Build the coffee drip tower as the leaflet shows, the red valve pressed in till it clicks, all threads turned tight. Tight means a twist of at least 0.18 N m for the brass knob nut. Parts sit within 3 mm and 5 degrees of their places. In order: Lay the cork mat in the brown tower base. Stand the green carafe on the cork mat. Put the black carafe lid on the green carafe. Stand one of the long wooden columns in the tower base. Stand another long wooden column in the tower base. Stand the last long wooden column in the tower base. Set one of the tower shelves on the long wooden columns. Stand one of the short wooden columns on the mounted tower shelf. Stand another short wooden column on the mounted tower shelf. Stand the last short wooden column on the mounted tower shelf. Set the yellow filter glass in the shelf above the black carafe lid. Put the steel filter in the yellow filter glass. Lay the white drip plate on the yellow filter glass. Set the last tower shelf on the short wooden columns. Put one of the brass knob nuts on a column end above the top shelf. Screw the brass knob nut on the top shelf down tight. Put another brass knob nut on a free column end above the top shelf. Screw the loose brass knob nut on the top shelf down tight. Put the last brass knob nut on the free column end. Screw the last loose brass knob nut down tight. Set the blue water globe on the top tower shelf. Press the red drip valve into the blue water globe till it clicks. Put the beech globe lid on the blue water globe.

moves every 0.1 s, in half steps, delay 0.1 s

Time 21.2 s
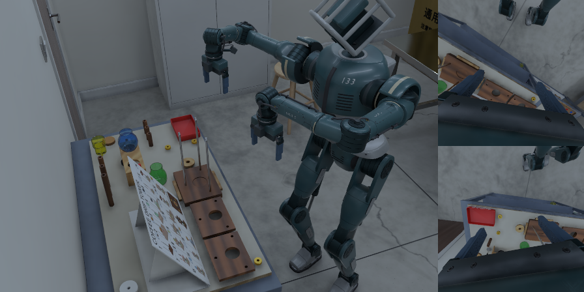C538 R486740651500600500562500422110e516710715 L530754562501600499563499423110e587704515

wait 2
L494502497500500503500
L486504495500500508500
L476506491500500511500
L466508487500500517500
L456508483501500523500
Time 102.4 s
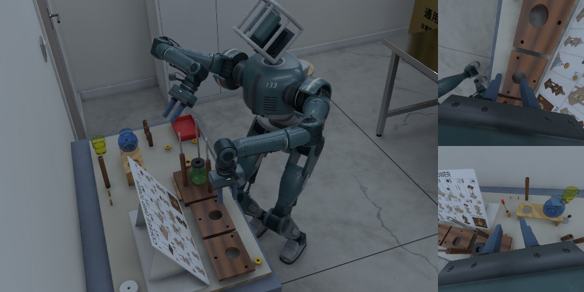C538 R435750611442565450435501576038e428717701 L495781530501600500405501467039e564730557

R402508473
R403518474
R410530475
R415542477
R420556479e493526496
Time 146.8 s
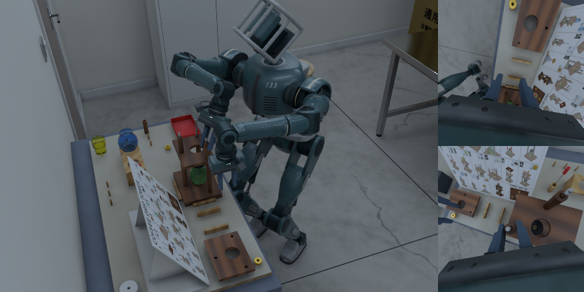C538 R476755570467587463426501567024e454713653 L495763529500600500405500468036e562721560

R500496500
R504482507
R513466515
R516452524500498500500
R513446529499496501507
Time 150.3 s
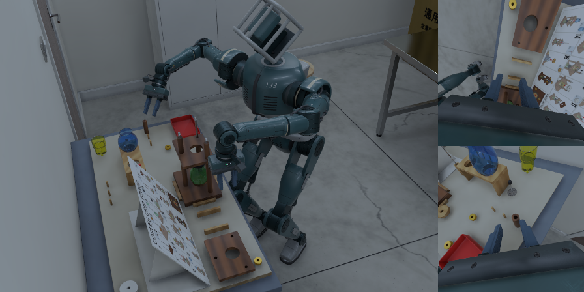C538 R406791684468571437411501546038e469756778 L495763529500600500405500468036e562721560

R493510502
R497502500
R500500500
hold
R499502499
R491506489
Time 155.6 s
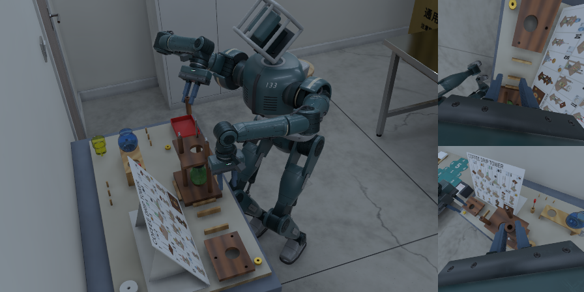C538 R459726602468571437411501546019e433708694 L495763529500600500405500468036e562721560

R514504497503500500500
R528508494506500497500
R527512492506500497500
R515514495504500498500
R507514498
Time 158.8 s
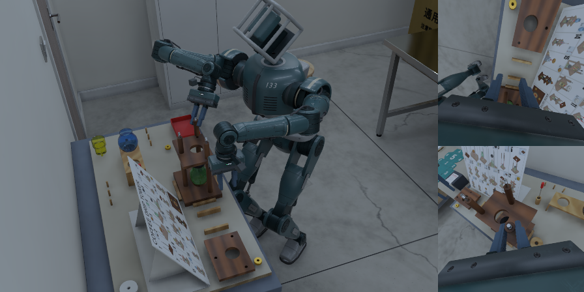C538 R465751601468571437411502546019e430716690 L495763529500600500405500468036e562721560

R500506500
hold
hold
R500502500500500500512
hold
hold
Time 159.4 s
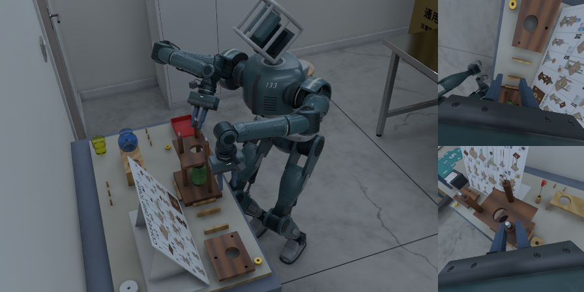C538 R465754601468571437411502546019e430717690 L495763529500600500405500468036e562721560

hold
R502492507
R509478520
R511470532
R508474538503502500500
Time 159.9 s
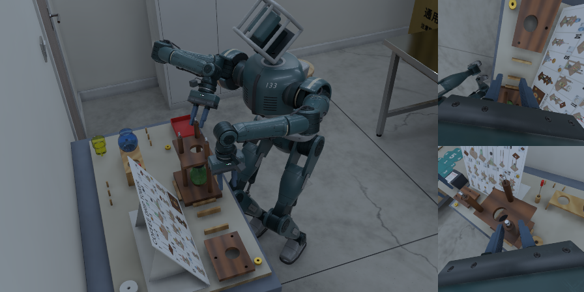C538 R466752603469571437411502546031e430716691 L495763529500600500405500468036e562721560

R491486541504504498540
R472496547506506497540
R445504550510510496540e487514560
R418506543514514491536e486522567
R401508538515516490500e487530563
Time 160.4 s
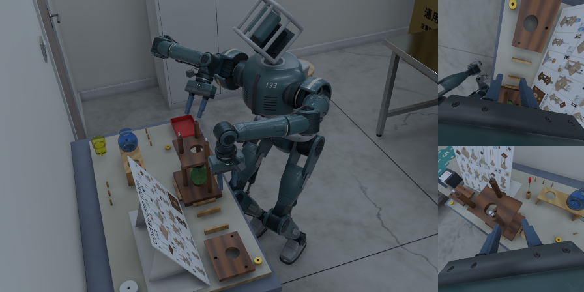C538 R460749615467574442414501551049e428716702 L495763529500600500405500468036e562721560

R395508535515516490500e491530553
R395506532515516490500e495524543
R395506530514516491500
R395508527510514493500
R393506525508510494500
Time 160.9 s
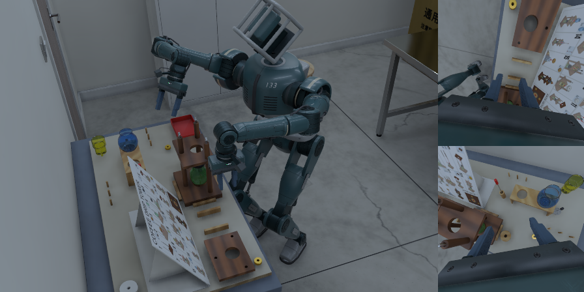C538 R432751625467585458422501563076e426724716 L495764529500600500405500468036e562721560

R393508525506506497500
R395510524
R395516524
R395518524
R397524524e500512514
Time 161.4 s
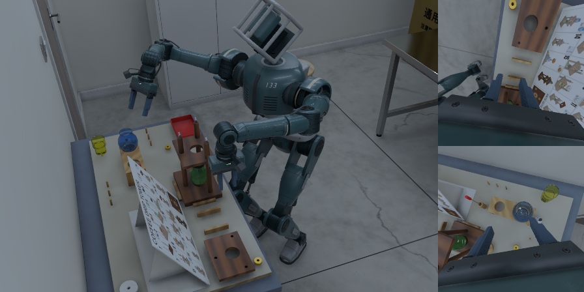C538 R403754631468587463426501567076e425730723 L495763529500600500405500468036e562721560

R403532524
R416536522
R424544522
R430554522
R437566523
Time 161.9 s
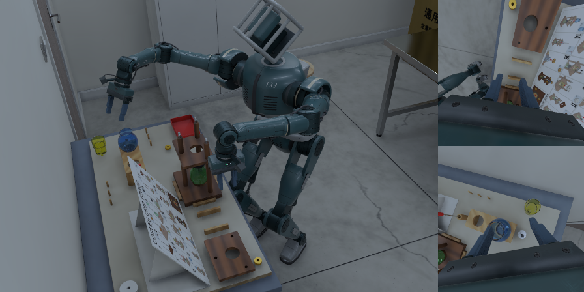C538 R378763638468587463426501567076e425734725 L495763529500600500405500468036e562721560

R441576521
R441582521
R449576515
R466558504
R482534496
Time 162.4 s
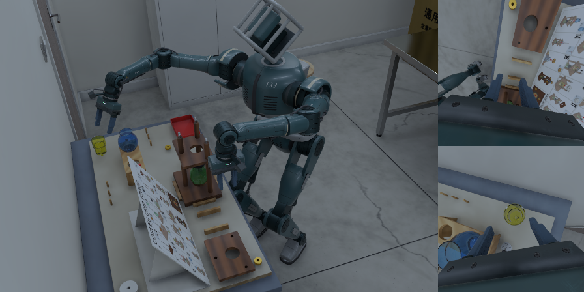C538 R361784644468587463426501567076e424741724 L495763529500600500405500468036e562721560

hold
hold
R500500500
R500500500
R494508494
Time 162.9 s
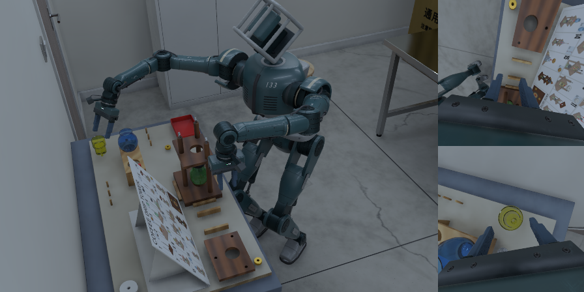C538 R359788643467587463426501567076e423743723 L495763529500600500405500468036e562721560

R485520486500502500500
R483532481
R485534483
R490526488499500501500
R493514493
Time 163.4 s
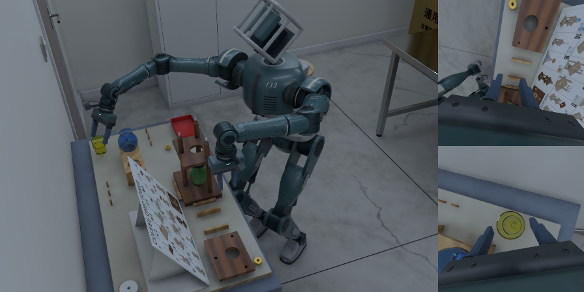C538 R356794640467587463426501567076e422745717 L495763529500600500405500468036e562721560

R497506497
hold
hold
R500500500500500500477
hold
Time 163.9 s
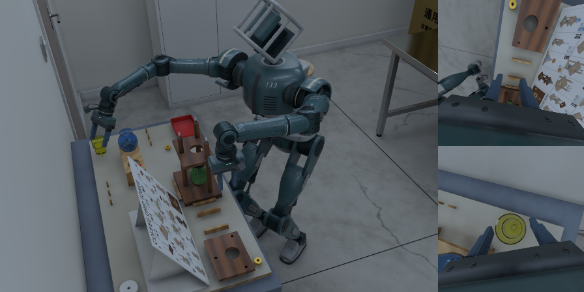C538 R355796639467587463426501567076e422745716 L495763529500600500405500468036e562721560

hold
hold
hold
hold
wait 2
R500486500e500486497
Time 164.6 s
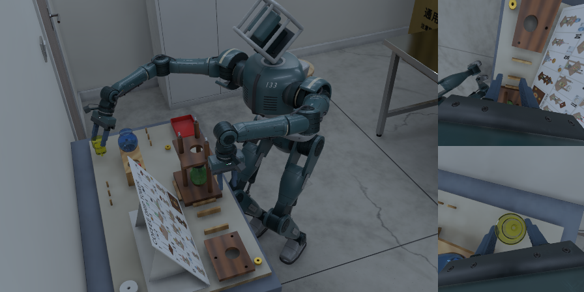C538 R355796639467587463426501567057e422745716 L495763529500600500405500468036e562721560

R500474500
R500466500
R500468500
R500482500
R500494500
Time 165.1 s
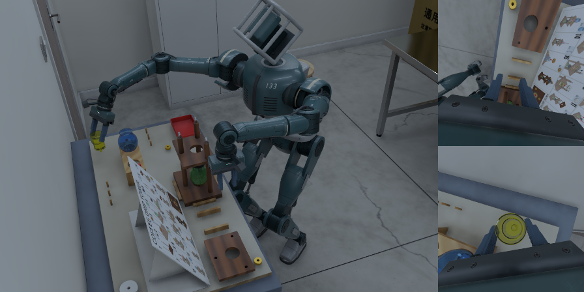C538 R355789639467587463426501567057e422742716 L495763529500600500405500468036e562721560

hold
hold
R503478500500502500500
R507452498500504500500
R521428492500506500500
R536414485500510500500
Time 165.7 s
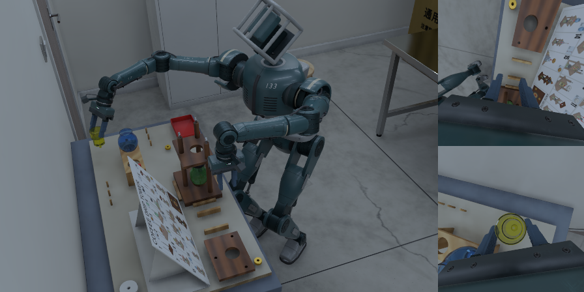C538 R355784639466587463427501569057e422740716 L495763529500600500405500468036e562722560

R549410480500514500500
R556410476500514500500
R560420474501514499500
R569428471501516499500
R576434467500516500500
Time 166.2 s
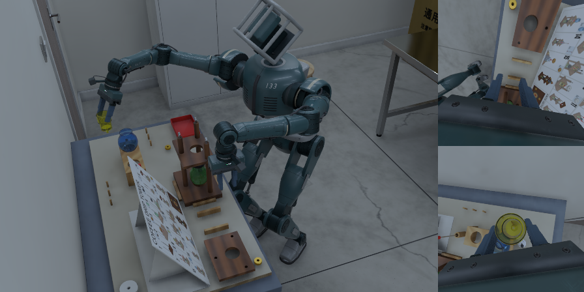C538 R371759633462587468437501578057e424731715 L495763529500600500405500468036e562722560

R580442463500516500500
R583450463500516500500
R587454461500516500500e510456463
R589456458500516500500
R591460457500516500500
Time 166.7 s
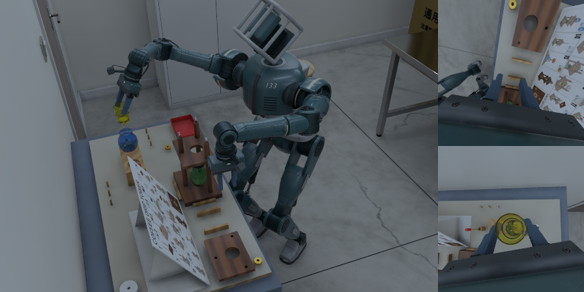C538 R393744622457587475450500587057e426722708 L495763529500600500405500468036e562721560

R591468457501516499500
R591468457500516497500
R592468455499516499500
R591472457500514500500
R592474455500512500500e541460437
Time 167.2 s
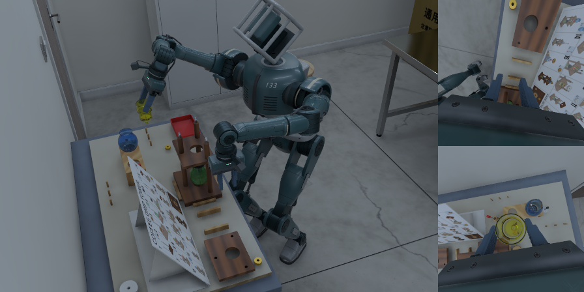C538 R419735610454587482464501593057e432711692 L495763529500600500405500468036e562721560

R594474454500510500500e552450442
R595478452500506500500e558450445
R592482452e561454450
R595488449e562464446
R592496450e558480442
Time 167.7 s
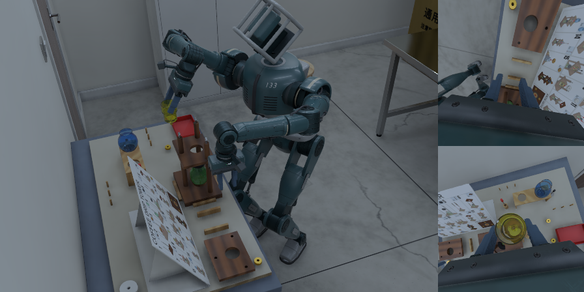C538 R444728597453587485470500595057e446699677 L495763529500600500405500468036e562721560

R577510454
R560524463
R540546469
R525562474
R514558480
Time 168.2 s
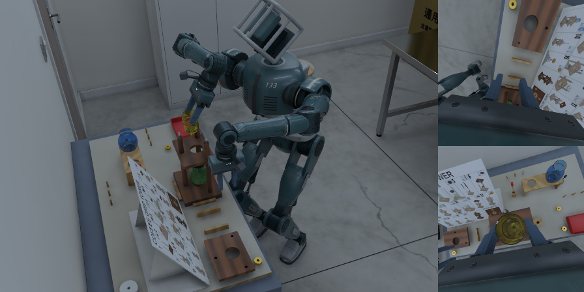C538 R461734587453587485470500595057e457698663 L495763529500600500405500468036e562721560

R510546487
R506526494
R501508499
hold
R500500500
R500502500
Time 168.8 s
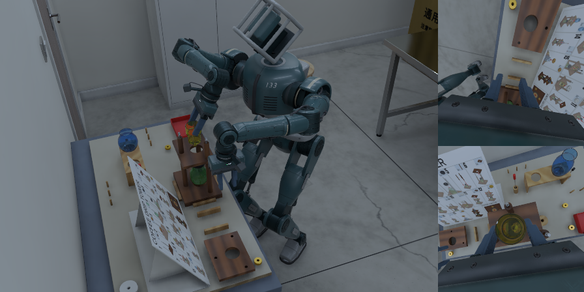C538 R464744584453587484469501595057e457701660 L495763529500600500405500468036e562721560

R501508501
R504516504
R503516503
R501512501
R500510500
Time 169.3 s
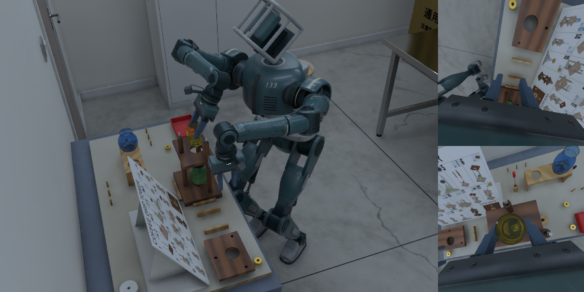C538 R464747584453587484469501595057e456702660 L495763529500600500405500468036e562721560

R500510500
R500514500
R500518500
R500534500
R500548500
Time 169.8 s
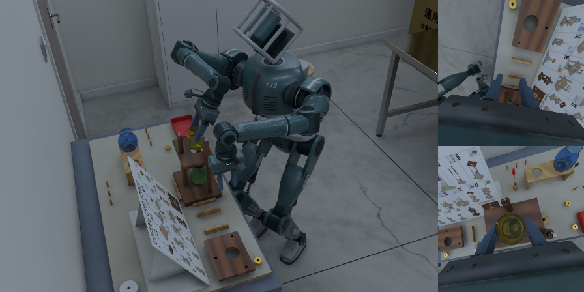C538 R464751584453587484469501595057e455704660 L495763529500600500405500468036e562721560

R500550500
R500544500
R500530500
R500518500
hold
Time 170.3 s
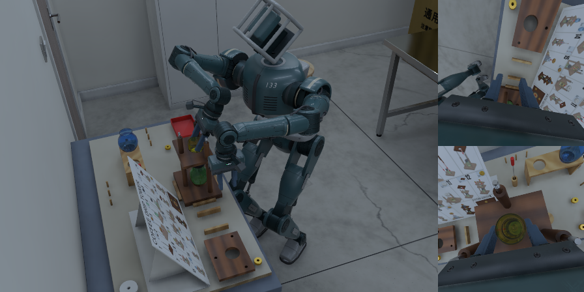C538 R464763585453587484469501595057e453708658 L495763529500600500405500468036e562721560

hold
hold
R500500500499500501512
hold
hold
hold
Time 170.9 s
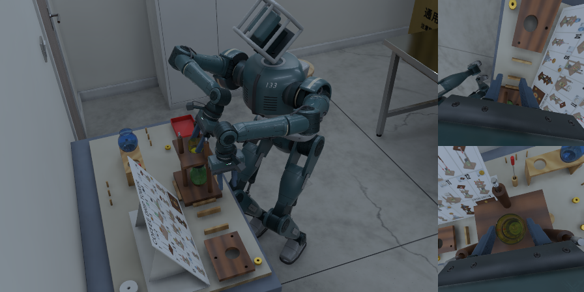C538 R464763585453587484469501595069e452708658 L495763529500600500405500468036e562721560

R506490503
R514474505
R517460505500498497500
R514452502500494497500
R496452502501490496460
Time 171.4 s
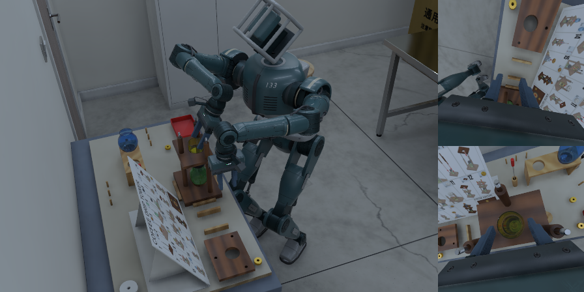C538 R467758585453587483469501595069e454706659 L495763529500600500405500468036e562721560

R475456501501486496460
R457464517503480494460
R446468542504476493467
R444472565505472491500
R445476575505468491500e443506595
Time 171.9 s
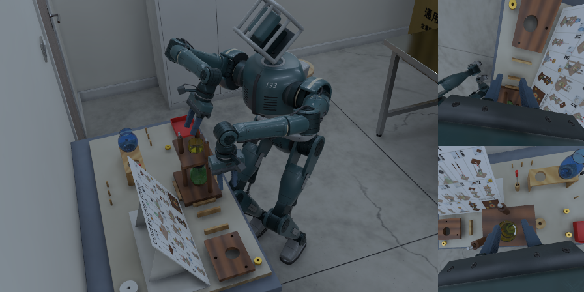C538 R461748588459589479456501590044e447704668 L495764529500600500405500468036e562721560

R445480581507464490500
R448482583508464491500
R450486582510466493500
R451488580510466493500
R450492579510466493500
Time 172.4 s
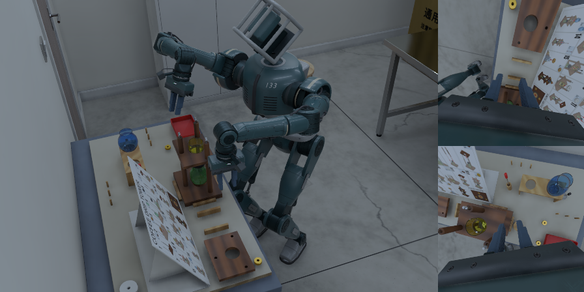C538 R446741609475593474431501572025e433709694 L495763529500600500405500468036e562721560

R447498579510466493500
R445504575510466496500
R442512569510468496500e490530560
R438522565510470496500e493530554
R436532558511472497500e496530545
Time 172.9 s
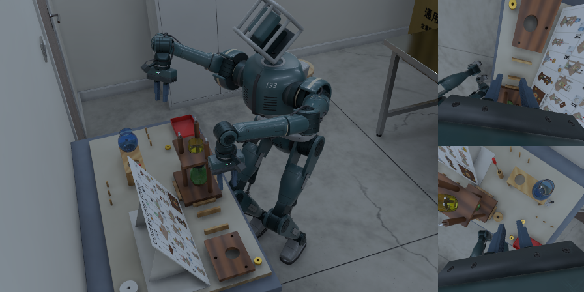C538 R431741631489596476411501546025e427718714 L495763529500600500405500468036e562721560

R435544551510474498500
R432554546507476498500
R432562537506482500500
R431570526503492500500
R433576519
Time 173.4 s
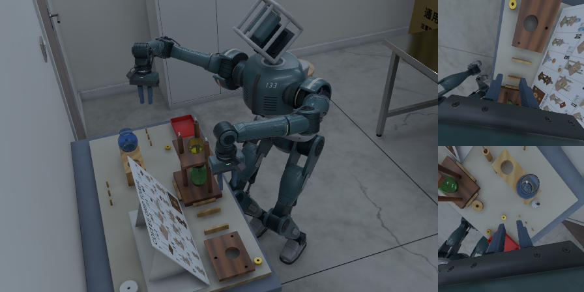C538 R411754646497598482402501522025e426728724 L495763529500600500405500468036e562721560

R435578513
R435584510
R438586510
R442586509
R448588506e496518493
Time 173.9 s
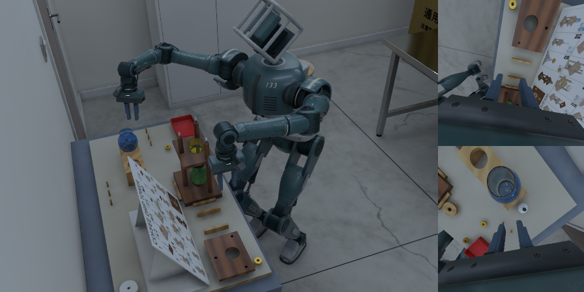C538 R393777650497598483402501521025e425737727 L495763529500600500405500468036e562721560

R460580501
R479560496
R493536496
R497514497
hold
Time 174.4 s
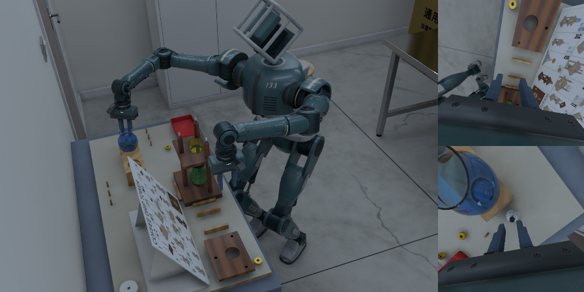C538 R385795651497598483402501521025e424741725 L495763529500600500405500468036e562721560

hold
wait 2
R498514496
R494526492501500501500
R494530492
R497524494
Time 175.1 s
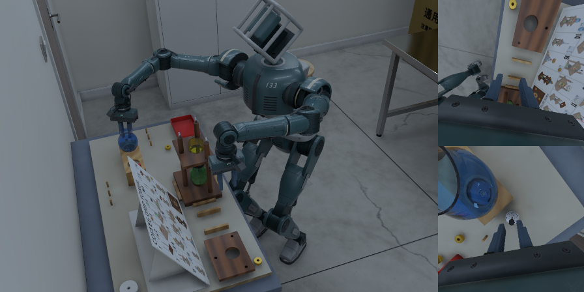C538 R384798650497598483402501521025e424742724 L495763529500600500405500468036e562721560

R499518499
R499510499
hold
R500502500
R500502500500502500485
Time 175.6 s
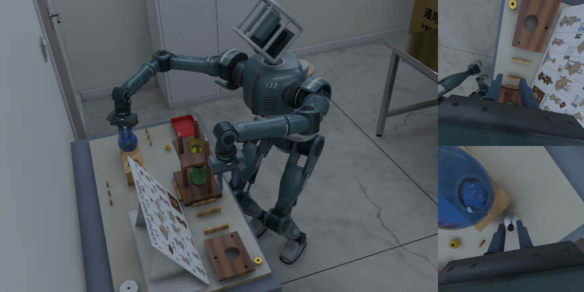C538 R383802649496599483402500521025e423743723 L495763529500600500405500468036e562721560

hold
hold
hold
hold
R500500500500498500497
hold
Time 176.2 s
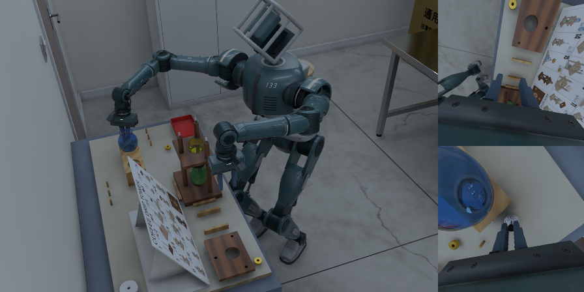C538 R383803649496599483403500522012e423743723 L495763529500600500405500468036e562721560

hold
R500486500
R500472500
R500466500
R500470500
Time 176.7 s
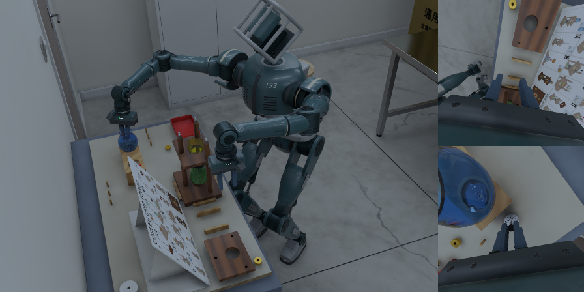C538 R383801649496599483402500521012e423742723 L495763529500600500405500468036e562721560

R500480500
hold
hold
hold
R506484503
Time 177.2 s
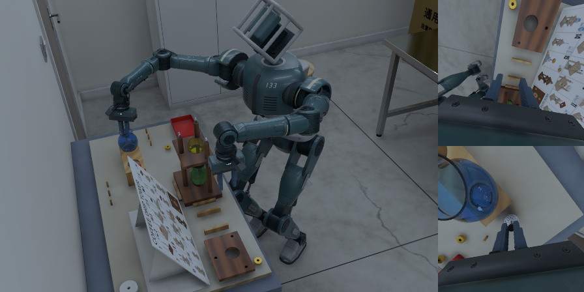C538 R383796649496599483402500521012e423741723 L495763529500600500405500468036e562721560

R513466510
R530448520
R547440531
R554440527
R554448513
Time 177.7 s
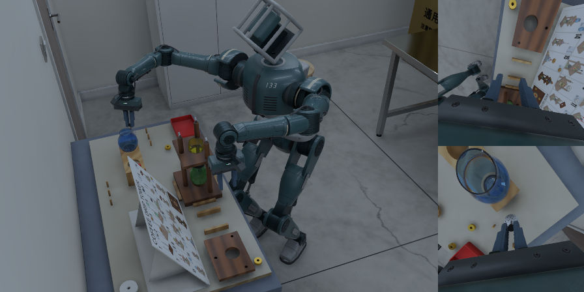C538 R391784654496598483402500522012e425739729 L495763529500600500405500468036e562721560

R558448489501502499500e504478504
R566448469501504499500
R571448451501508499500
R569452442500512500500
R568454435500516500500
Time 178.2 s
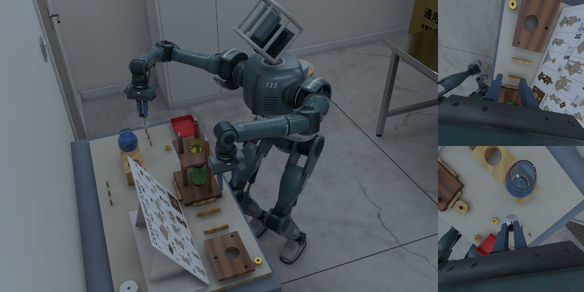C538 R409769647496599484403500526012e426734728 L495763529500600500405500468036e562721560

R567454429500518500500
R566456428500518500500
R566458425500516500500e505456425
R565460423500516500500e511454422
R564460421499514501500e516458416
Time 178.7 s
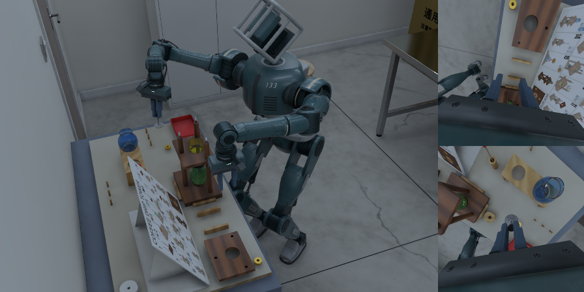C538 R425758629493599485408500540012e425724710 L495763529500600500405500468036e562721560

R564462421499508501500e522462416
R566462422e529464417
R565462423
R566464422
R567466420
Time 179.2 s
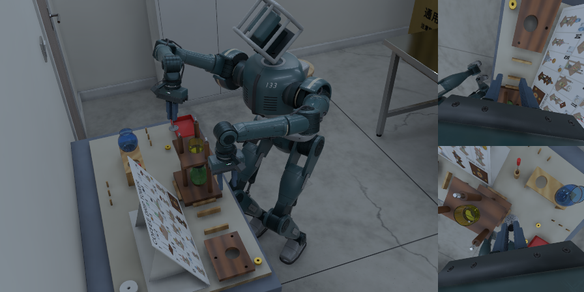C538 R445747605491598485411499546012e432713686 L495763529500600500405500468036e562721560

R567468420
R562478429
R556492441
R543508455
R528518471
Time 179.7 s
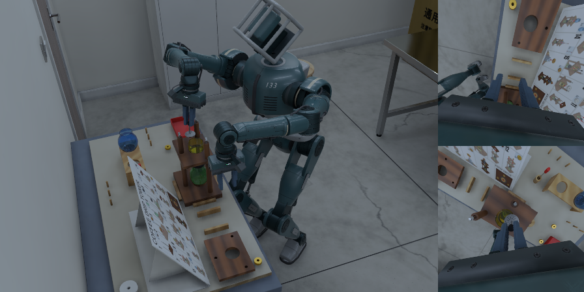C538 R461741588491598485411499546012e446708665 L495763529500600500405500468036e562721560

R512514487
hold
hold
hold
R503508503
R506516506
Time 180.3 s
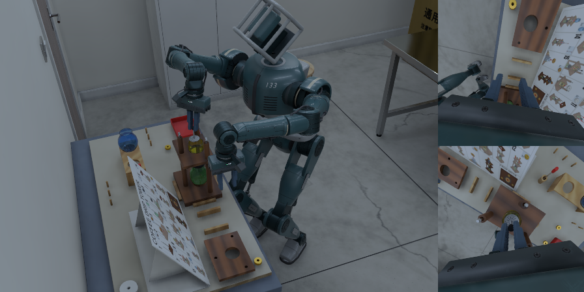C538 R465743584491598485411499546012e449709661 L495763529500600500405500468036e562721560

R503518506
R500514503
R500512500
R500512500
R500514500
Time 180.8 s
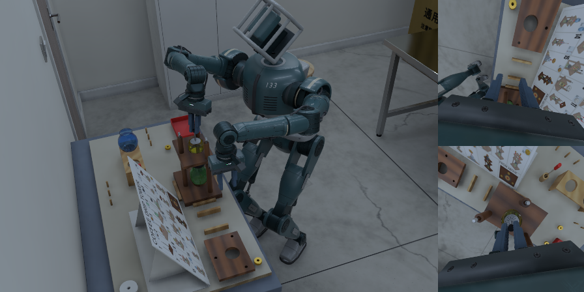C538 R465747584491598485411499546012e447710662 L495763529500600500405500468036e562721560

R500520500
R500538500
R500556500
R500558500
R500548500
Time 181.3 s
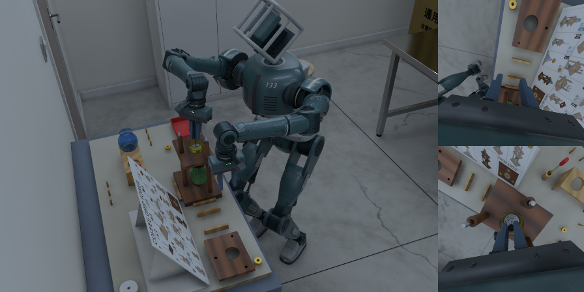C538 R466756585491598485411499546012e444714662 L495763529500600500405500468036e562721560

R501532501
R500518500e497502503
hold
R500502500
hold
